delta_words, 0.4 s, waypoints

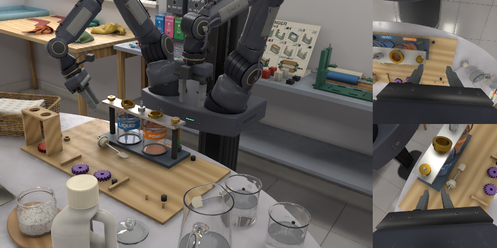R -305 508 1291, 52 85 -1, -2 1 -100, 30. L 35 413 1107, 0 100 0, 80 0 -59, 58. Base. Camera 1385, 2 41 91, 100 -5 0

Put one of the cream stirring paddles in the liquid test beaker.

R left 10 down 65 near 30 tipnear 4 cw 27 tipright 15 close 5 L left 1 down 1 away 1 tipaway 0 B500500500
